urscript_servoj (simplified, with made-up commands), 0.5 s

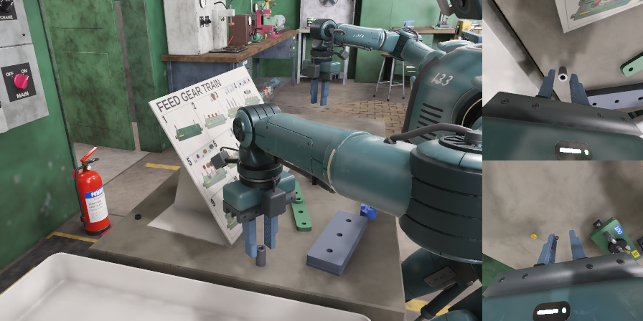R joints 120 75 -105 114 -77 100 -18, 380 -349 988, 1 0 -100, -84 54 0, 26. L joints 110 69 -110 117 -84 86 9, 394 308 900, -1 0 -100, -61 -79 1, 29. Torso joints 316. Base. Camera 260 812 1274, 29 -88 -39, -95 -30 -2
right: servoj([2.1007, 1.3015, -1.8243, 1.9919, -1.3406, 1.7452, -0.3080])
right: rq_move(194)
left: servoj([1.9188, 1.2021, -1.9191, 2.0357, -1.4635, 1.4981, 0.1536])
left: rq_move(188)
set_torso([0.316])
set_base([0.000, 0.000, 0.0000])

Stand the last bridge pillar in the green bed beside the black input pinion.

right: servoj([2.0963, 1.3030, -1.8267, 1.9938, -1.3446, 1.7396, -0.3090])
left: servoj([1.8812, 1.2045, -1.9284, 2.0386, -1.4975, 1.4640, 0.1552])
set_torso([0.318])
set_base([0.000, 0.000, -0.0001])
